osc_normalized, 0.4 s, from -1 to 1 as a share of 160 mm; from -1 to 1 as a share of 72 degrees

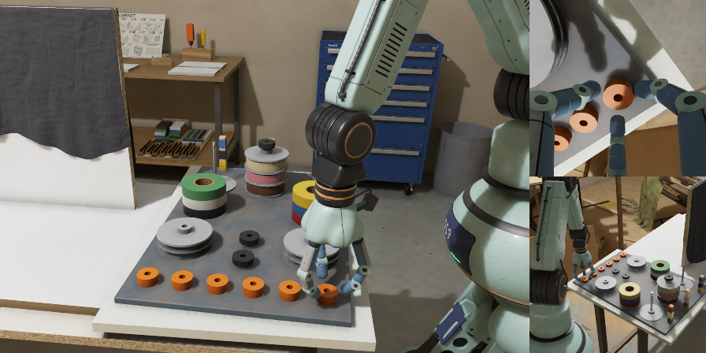R 348 216 97, -1 0 -100, -27 96 0, 42, tips 0 -29 147, 25 14 147, -25 14 146. Base. Camera 411 840 554, 6 -91 -41, -100 -7 2

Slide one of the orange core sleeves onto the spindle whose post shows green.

[0.002, 0.002, -0.067, 0.000, 0.000, 0.000, 0.64, 0.000, 0.030, 0.000, -0.018, -0.013, 0.001, 0.021, -0.011, 0.000, 0.000, 0.000, 0.000]
